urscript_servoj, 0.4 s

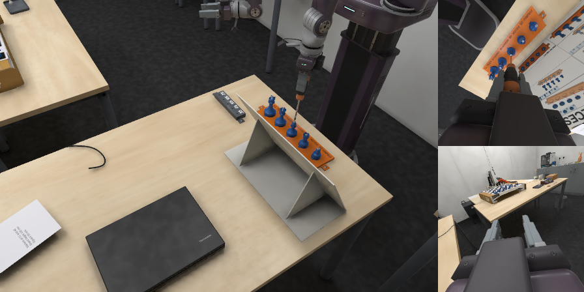R joints 36 56 60 79 1 -100 0, 417 -456 255, 79 -60 -9, -61 -80 0, 50. L joints -7 30 36 102 0 12 128, 386 150 248, 0 0 -100, 86 52 0, 30. Torso joints 875. Base. Camera 1100 761 942, -36 -56 -75, -85 53 0
servoj([0.6343, 0.9750, 1.0474, 1.3834, 0.0158, -1.7441, 0.0064]) # right
rq_move(120) # right
servoj([-0.1181, 0.5228, 0.6226, 1.7888, -0.0026, 0.2108, 2.2339]) # left
rq_move(174) # left
set_torso([0.875])
set_base([0.000, 0.000, 0.0000])

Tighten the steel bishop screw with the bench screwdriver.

servoj([-0.1203, 0.5247, 0.6222, 1.7852, -0.0084, 0.2164, 2.4603]) # left
rq_move(179) # left
set_base([0.000, 0.000, 0.0001])
